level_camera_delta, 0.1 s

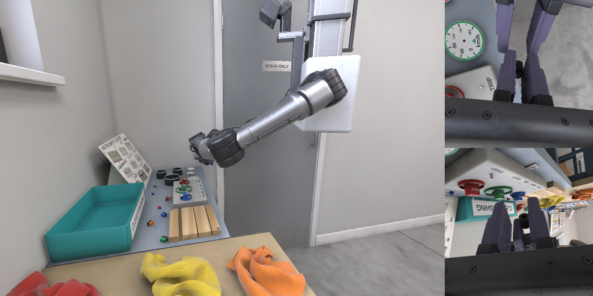R -81 325 1083, -15 71 -69, 98 0 -22, 23. L -87 307 1043, 16 73 66, 98 -1 -22, 11. Base. Camera 1292, 0 22 98, 100 1 0

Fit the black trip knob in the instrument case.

R466490524500500500500 L481517495472498506489 B500500500
